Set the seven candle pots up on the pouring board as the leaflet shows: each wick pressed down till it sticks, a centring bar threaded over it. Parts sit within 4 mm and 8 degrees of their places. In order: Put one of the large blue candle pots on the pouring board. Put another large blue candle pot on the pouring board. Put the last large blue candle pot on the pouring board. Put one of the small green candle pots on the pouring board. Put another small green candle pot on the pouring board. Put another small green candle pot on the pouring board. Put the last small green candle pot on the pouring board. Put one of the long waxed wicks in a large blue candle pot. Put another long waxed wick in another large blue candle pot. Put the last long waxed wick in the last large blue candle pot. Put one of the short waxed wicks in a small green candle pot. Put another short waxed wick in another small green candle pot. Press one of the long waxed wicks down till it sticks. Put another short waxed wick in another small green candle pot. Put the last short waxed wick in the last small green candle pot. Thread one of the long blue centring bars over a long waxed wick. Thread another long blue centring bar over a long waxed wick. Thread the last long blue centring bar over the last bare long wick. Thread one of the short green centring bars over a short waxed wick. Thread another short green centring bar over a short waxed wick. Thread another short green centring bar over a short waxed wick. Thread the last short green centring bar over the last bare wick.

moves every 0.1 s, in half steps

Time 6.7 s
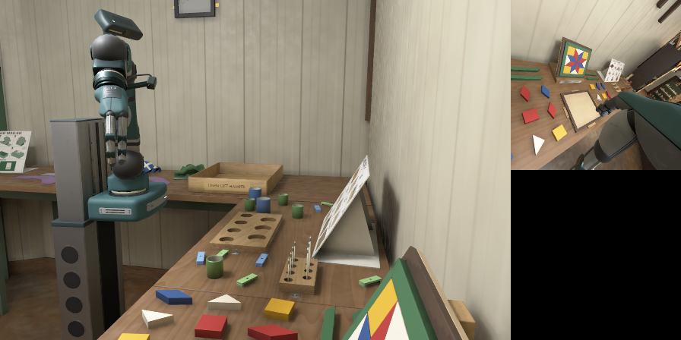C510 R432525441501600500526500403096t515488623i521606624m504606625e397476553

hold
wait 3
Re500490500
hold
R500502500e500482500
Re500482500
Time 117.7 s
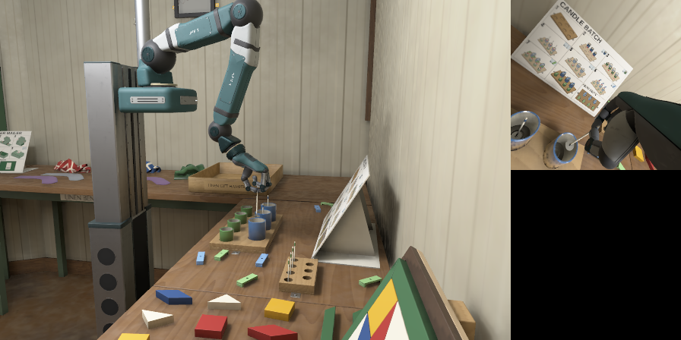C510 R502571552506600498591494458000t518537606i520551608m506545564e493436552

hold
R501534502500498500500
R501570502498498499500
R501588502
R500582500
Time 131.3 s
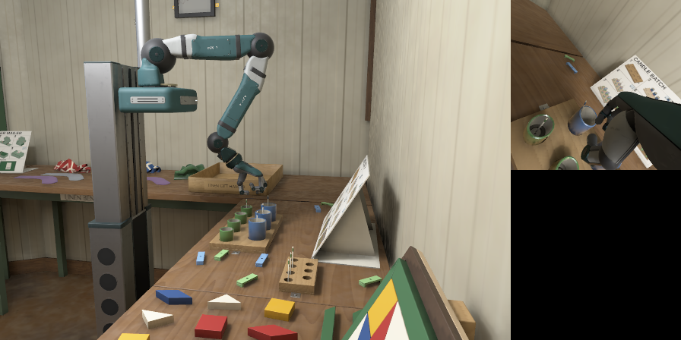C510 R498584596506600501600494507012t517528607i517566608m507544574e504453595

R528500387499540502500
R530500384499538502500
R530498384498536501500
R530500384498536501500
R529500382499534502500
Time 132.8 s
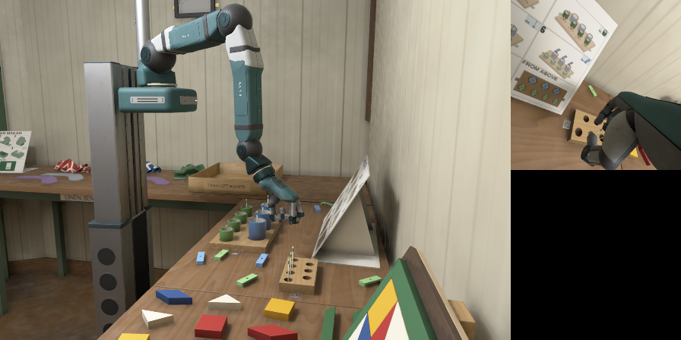C510 R521584510500600500578500438012t517528607i517566608m507544574e485444535

R524520392500514500500
R517538418500510500500
R511546447500506500500
R503534476
hold
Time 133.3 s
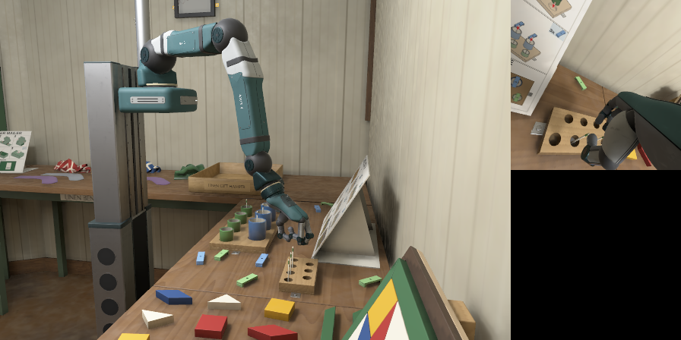C510 R525592495500600501574501432012t517528607i517566608m507544574e482455529

hold
hold
R500518500t500502500i500499500
R500536500t501506498i501495498m500500499
R500540500t500503500i500497500m499500500
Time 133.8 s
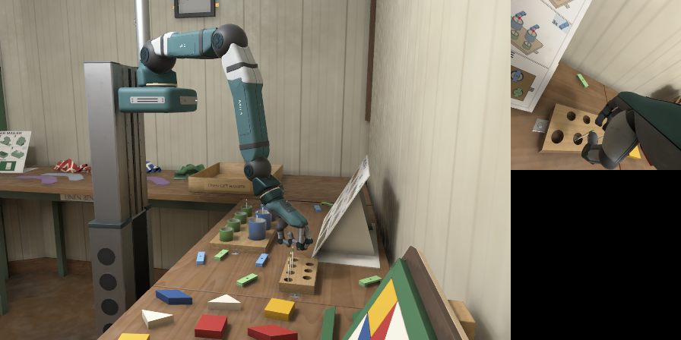C510 R524597495500600500574500432007t518531606i518563607m507544574e482459528

R500530500t500507497i501493497m500500499
R500516500t500499501i500500501m500500501
Rt501503498i501495498m500500499
Rt500497501i499502501m500500501
hold
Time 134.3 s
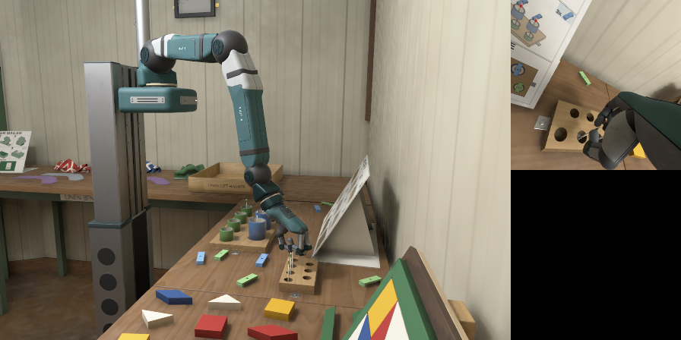C510 R524600495500600500574500432004t518533605i518560606m506543574e482463528

Rt499503502i500497502
Rt499504501i500496501
Rt500504500i501495500
Rt501503500i501495500
Rt500502500i500495500
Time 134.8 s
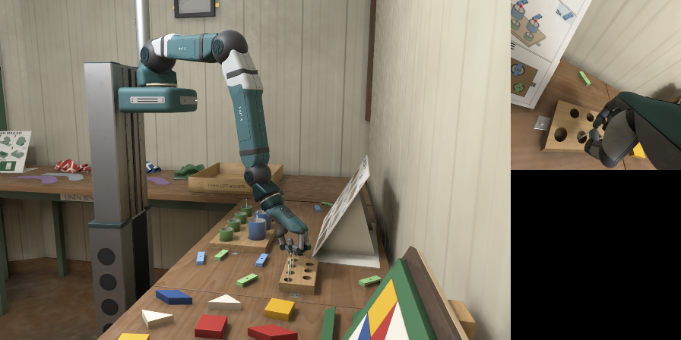C510 R524600495500600500574500432000t518537607i519555608m506543574e482463528

Ri500495500
Rt500499500i500499500
Rt500500498i500498498m500500499
Rt501502497i501497497m500500497
Ri501497498
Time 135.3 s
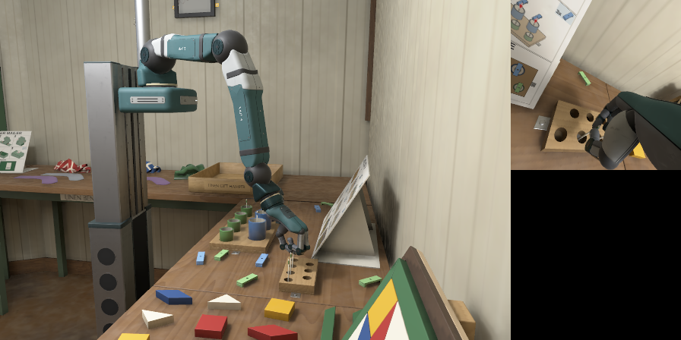C510 R524600495500600500574500432000t518537605i519552607m507543572e482463528

Rt500503499m500500497
Rm500500497
Rm500500497
Rt501503499i500497499m500500497
Rm500500497
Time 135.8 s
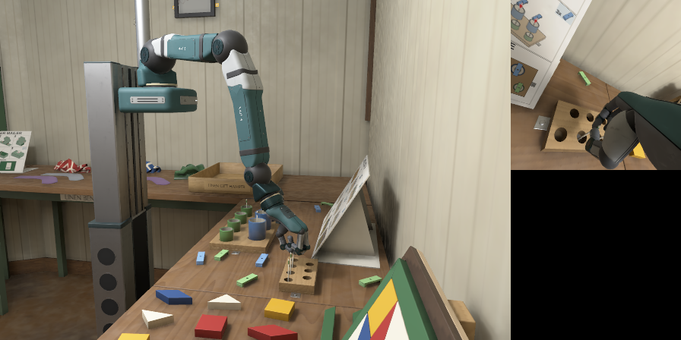C510 R524600495500600500574500432000t518538605i519552607m507543568e482463528

R498498501m500500497
R498484501
R500466500m500501498
R502446499
R501430502500500500500
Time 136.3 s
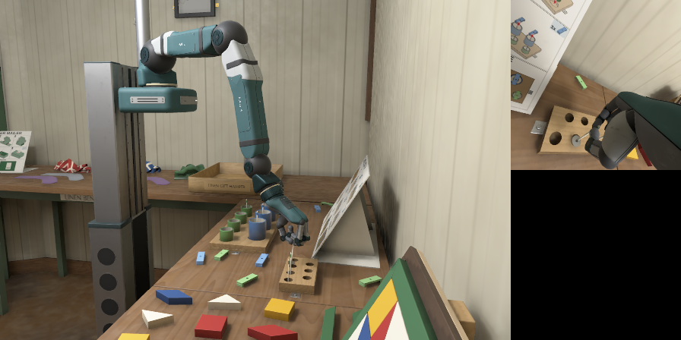C510 R524592495500600500574500432000t518538606i519552607m507544565e482457528

R499412504
R498400513500498500500
R493412544500494500500
R484436576500490500500
R478466601500486500500
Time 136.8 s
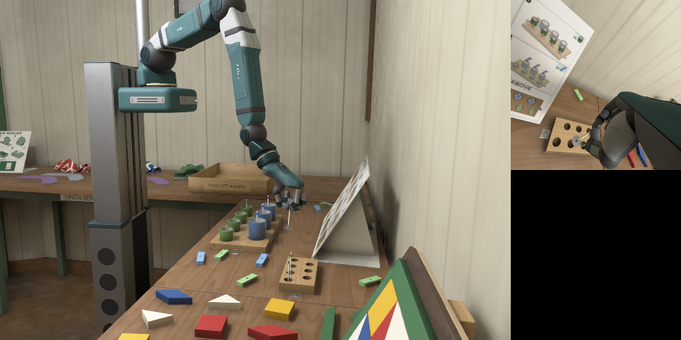C510 R522571505501600499577499436000t518538606i519552607m507545564e481435533

R477488609499484498500
R474500614499482498500
R472502615499482498500
R470502616500480500500
R468502614500480500500
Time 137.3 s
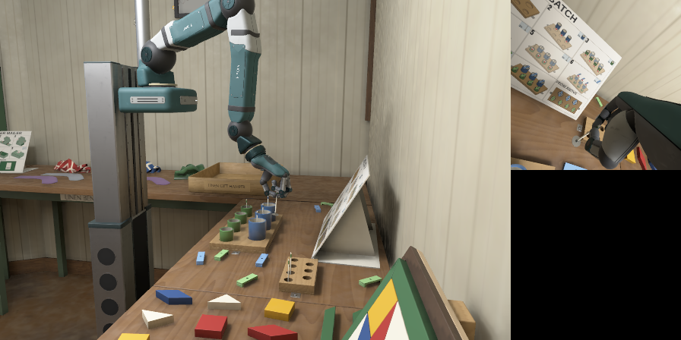C510 R515571534502600498586497450000t518538606i519552607m507545564e487431544

R467500612499478498500
R465500613499478498500
R463502612502476499500
R459502611502474499500
R456502610499472498500
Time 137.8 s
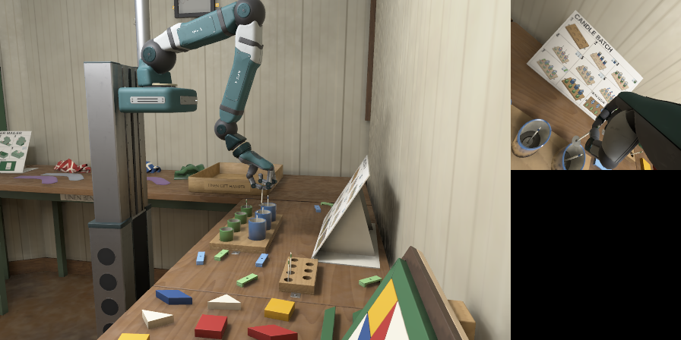C510 R505571561504600498595496469000t518538606i519552607m507545564e495433559

R454500608499470498500
R449502608501470498500
R449508606502468499500
R446526598502468499500
R449542587502468499500
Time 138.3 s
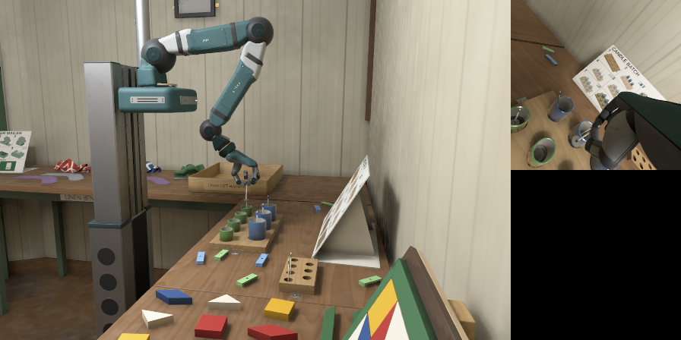C510 R491574587506600499600494496000t518538606i519552607m507545564e502443580

R464558561501478498500
R483562532502488499500
R493542512
R497516505500498500500
hold
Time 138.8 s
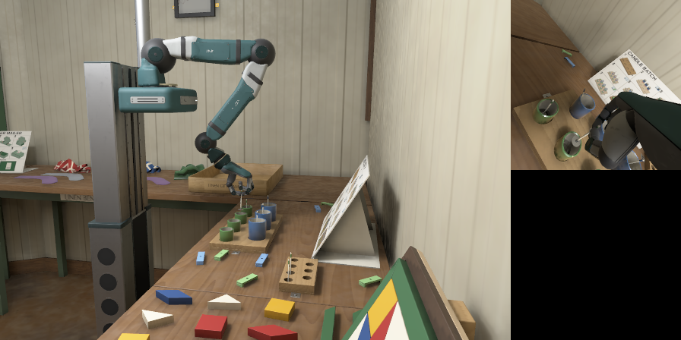C510 R488584593506600500600494505000t518538606i519552607m507545564e504459590

hold
R500526500499500498500
R499550498501500498500
R498560499
R498554501
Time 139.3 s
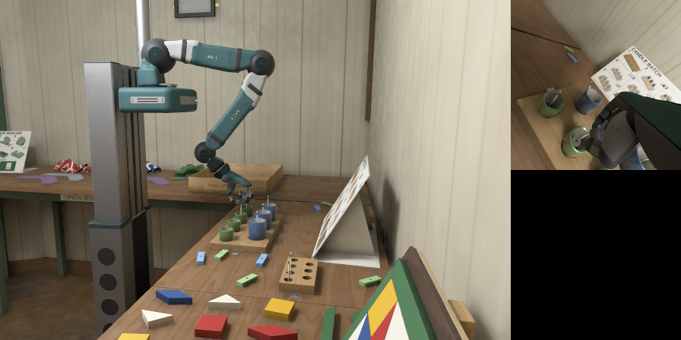C510 R488593593507600501600493505000t518538606i519552607m507545564e504468590

R498540501
R500526500
R499514498500500500500
hold
R500500500
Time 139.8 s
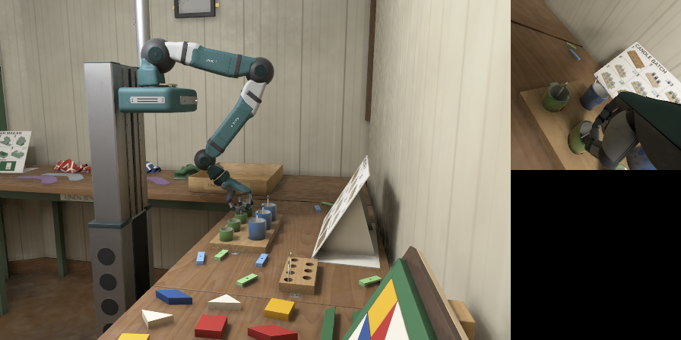C510 R487598593507600501600492505000t518538606i519552607m507545564e503474590

hold
Rt500504499i501496498
R500502500t500506498i501494497
R500504500t501507497i501493496m500500499
R500506500
R502506499
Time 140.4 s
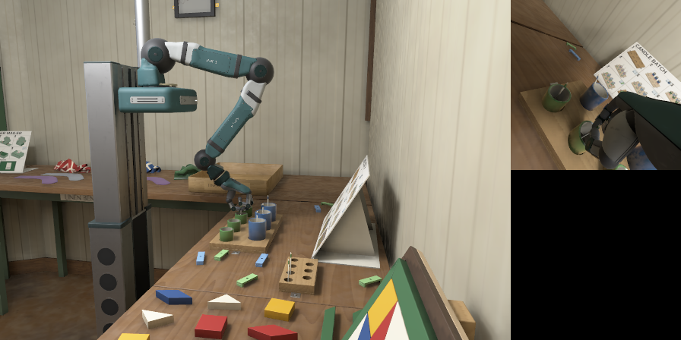C510 R488598593508600501600492505000t518538606i519551607m507545564e503474590

R502506499m500501499
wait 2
Rt501503499i501497498
Rt500500501i500499500m500499500
R499504498t500498500i500502500
Rt500495501i499504500
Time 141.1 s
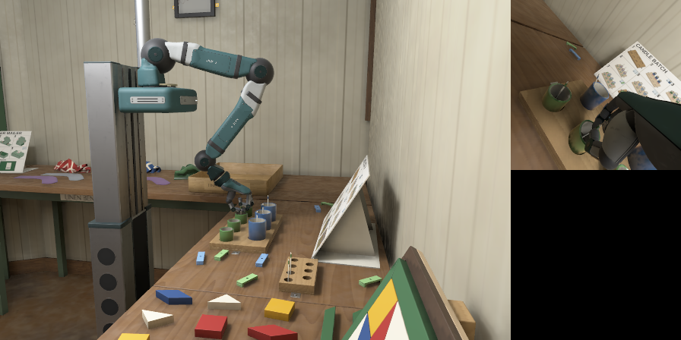C510 R488599593507600501600493505000t518536606i519552607m507545563e503474590

Rt500490500i498514500m500499503
Rt500490500i498513500m500499506
R500500500t500496500i499509501m500500506
Rm500500506
R500488500m500500505
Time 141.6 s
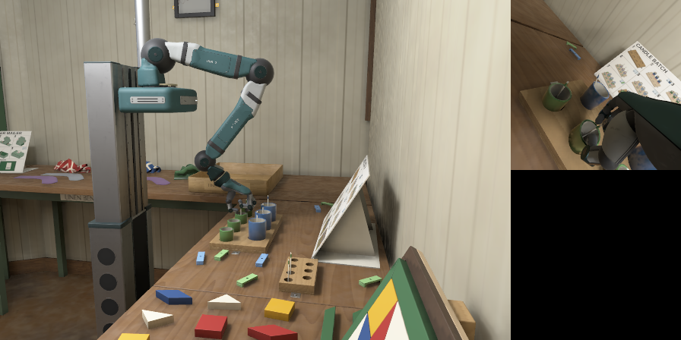C510 R488599593507600501600493505012t518528606i518566608m507544571e503475590

R500468500m500500504
R502446501498498501500
R511430507496492501500
R519432515493484504500
R530450522488476508500
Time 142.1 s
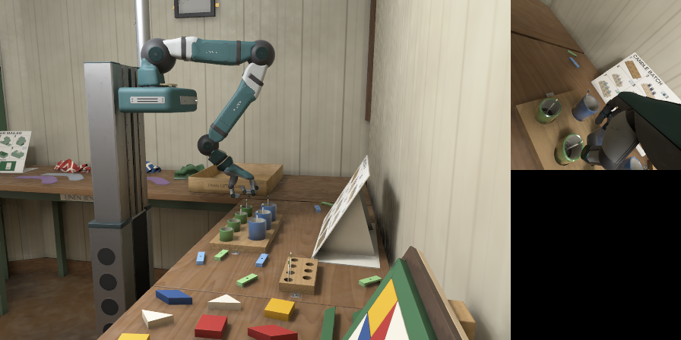C510 R490585595505600497599495512012t518528606i518566608m507544574e504459592

R538470528484470509500
R541484531484468509500
R541494531484468509500
R542500533484468509500
R542500533483466507500
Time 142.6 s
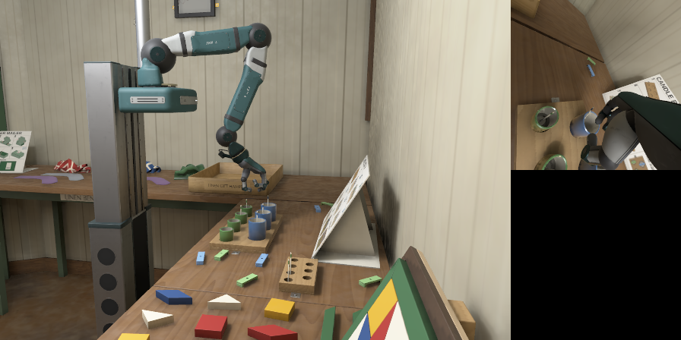C510 R501582602501598483592506540012t518528606i518566608m507544574e502444600

R542500533483466507500
R543500533484468509500
R543502533484468509500
R539508532486470508500
R531516526489476505500
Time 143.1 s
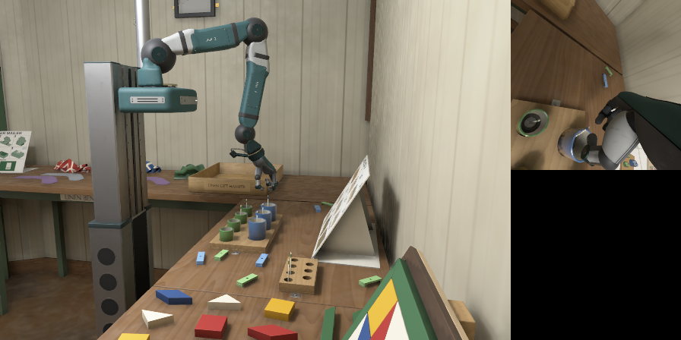C510 R511583609501595469576520562012t518528606i518566608m507544574e499439607

R520516519493484504500
R509508510496492501500
hold
hold
R498518492500502500500t500502500i500499500
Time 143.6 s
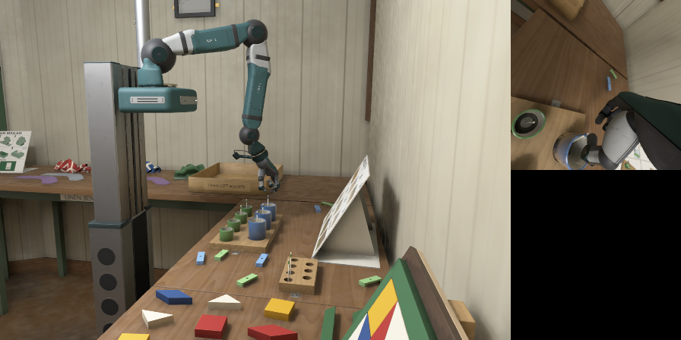C510 R513585611501594467572522565012t518528606i518566608m507544574e499440608

R498536486500504500500t500505498i501495498m500500499
R500538485500504500500t500503500i500497500m500500501
R501528489t501507497i501493497m500500499
R498514494500502500500t500500501i500500501m499500501
Rt500503498i501495498m500500499
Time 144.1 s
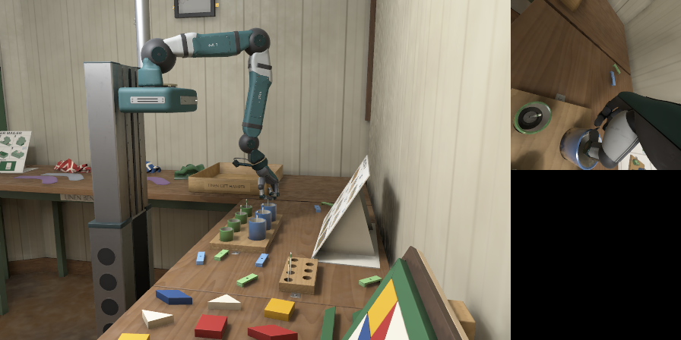C510 R513592608500594467574522563003t518534605i518561607m506544574e501447607

R500500500t499497502i499503502m500500501
hold
Rt500503501i500497501
R500500500t500504500
Rt500504500i501495500
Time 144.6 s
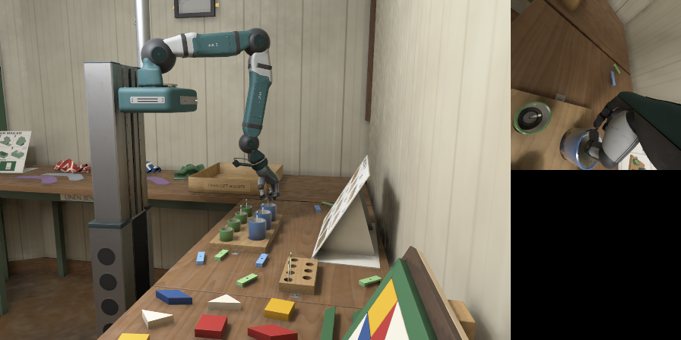C510 R513592608500594467574522563000t518536606i518557608m506544574e501447607

Rt500503500i501495500
Ri500495500
Ri500495500
Rt500502500
Rt500503500
